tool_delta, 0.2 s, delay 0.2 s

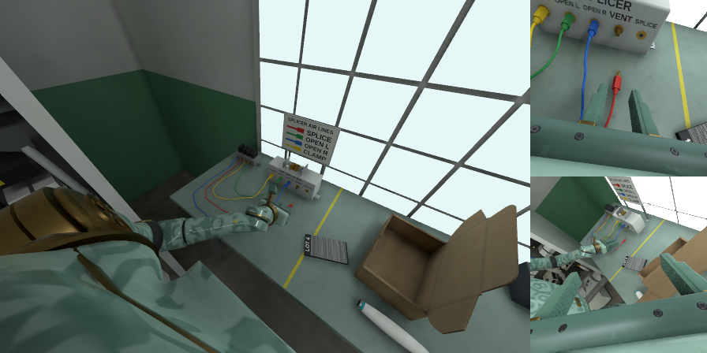R 459 168 61, -50 49 71, 86 35 36, 110. L 75 574 428, 49 59 65, 80 0 -60, 30. Base. Head 37 43. Camera 637, 0 69 73, 100 0 0

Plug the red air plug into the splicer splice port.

R500500500 L499500516 B500500500
